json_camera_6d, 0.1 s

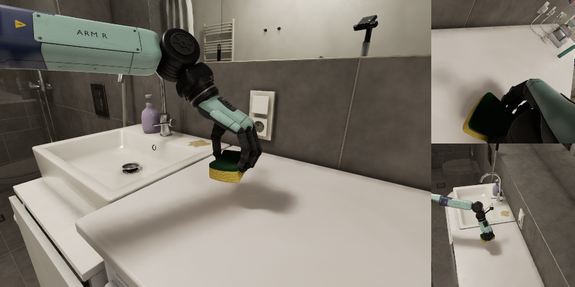R 40 37 452, 1 95 31, 96 8 -28, 41, tips 16 16 125, 21 74 126, 4 71 126, -13 69 122, -27 68 109. Camera 1171, 0 -95 -32
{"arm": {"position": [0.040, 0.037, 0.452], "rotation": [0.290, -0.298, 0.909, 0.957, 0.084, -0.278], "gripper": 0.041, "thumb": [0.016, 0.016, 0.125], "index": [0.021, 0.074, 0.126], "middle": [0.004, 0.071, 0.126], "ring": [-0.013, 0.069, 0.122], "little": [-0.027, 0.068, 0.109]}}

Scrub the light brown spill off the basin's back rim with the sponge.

{"arm": {"position": [0.026, 0.017, 0.521], "rotation": [0.120, -0.318, 0.941, 0.993, 0.029, -0.117], "gripper": 0.027, "thumb": [0.015, 0.022, 0.124], "index": [0.021, 0.071, 0.126], "middle": [0.004, 0.069, 0.125], "ring": [-0.013, 0.066, 0.121], "little": [-0.027, 0.068, 0.109]}}
